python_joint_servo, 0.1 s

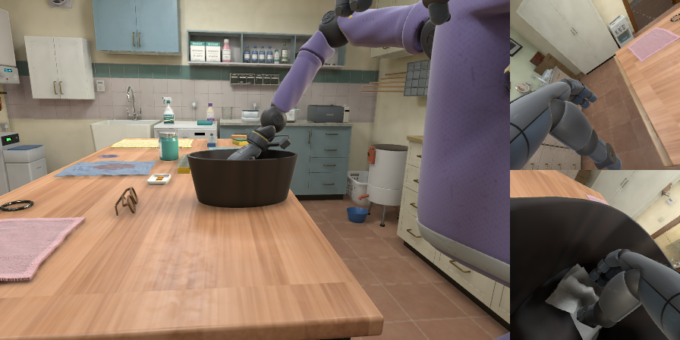R joints -24 105 -29 98 114 4 -12, 362 -568 36, 1 -2 -100, 100 3 1, 45, tips 17 10 106, 26 70 107, 7 70 107. L joints 114 6 -85 104 75 -97 97, 411 -50 355, 0 0 -100, -100 0 0, 83, tips 17 11 104, 26 -92 107, 7 -92 107. Torso joints 427. Camera 647 181 274, -39 -89 -23, -92 40 2
right.servo_j([-0.414, 1.840, -0.498, 1.719, 1.983, 0.076, -0.213])
right.gripper.move(0.045)
right.move_thumb(0.017, 0.010, 0.106)
right.move_index(0.026, 0.070, 0.107)
right.move_middle(0.007, 0.070, 0.107)
left.servo_j([1.986, 0.100, -1.479, 1.820, 1.312, -1.698, 1.691])
left.gripper.move(0.083)
left.move_thumb(0.017, 0.011, 0.104)
left.move_index(0.026, -0.092, 0.107)
left.move_middle(0.007, -0.092, 0.107)
torso.move(0.427)

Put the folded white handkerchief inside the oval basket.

right.servo_j([-0.215, 1.889, -0.649, 1.774, 1.952, 0.034, -0.167])
right.move_index(0.026, 0.071, 0.107)
left.servo_j([1.986, 0.101, -1.479, 1.821, 1.312, -1.698, 1.692])
